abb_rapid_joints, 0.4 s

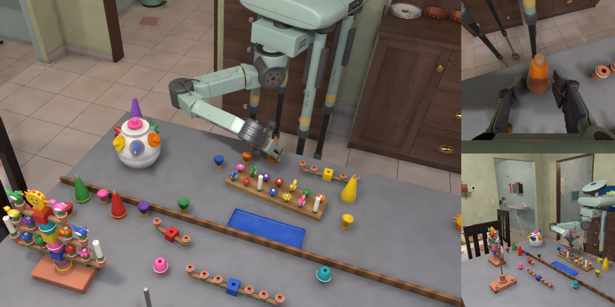R joints 36 85 -89 125 -54 94 -89, 420 174 48, -64 0 -77, 0 100 0, 54. Torso joints 609. Base. Camera 1468 773 1085, -60 -45 -66, -63 78 3
MoveAbsJ [36.4,84.8,-89.1,125.5,-53.6,93.6,-88.6], vmax, fine, tool0;
g_MoveTo 54.5;
Set_torso [608.7];
Set_base [0.0,0.0,0.0];

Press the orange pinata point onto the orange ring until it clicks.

MoveAbsJ [36.4,84.8,-89.1,125.5,-53.6,93.5,-88.4], vmax, fine, tool0;
g_MoveTo 35.7;
